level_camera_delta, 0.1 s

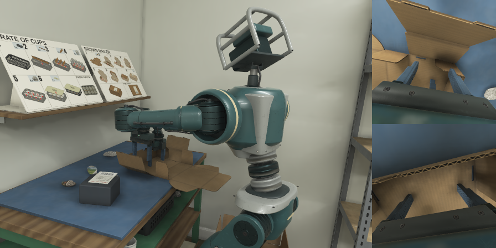R -133 491 1399, -1 100 0, 49 0 87, 110. L -193 419 1256, -2 100 1, -87 -2 48, 75. Base. Camera 518, 1 19 98, 100 -6 0

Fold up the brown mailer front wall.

R500510500500500500501 L502506498498500498496 B500500500
